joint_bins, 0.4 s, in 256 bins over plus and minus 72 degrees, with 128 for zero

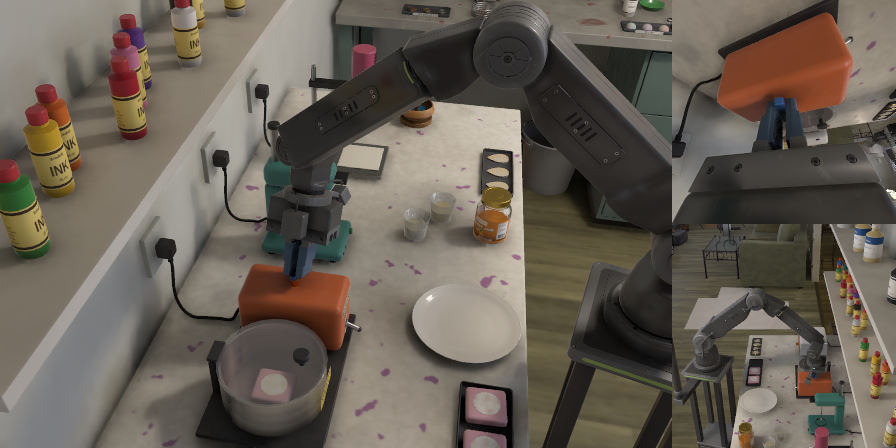R joints -7 44 86 28 52 -106, 488 88 132, -3 38 -93, -100 -8 0, 8. Camera 111 737 805, 34 -70 -62, -90 -44 0

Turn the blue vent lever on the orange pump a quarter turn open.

128 131 122 125 136 117 123
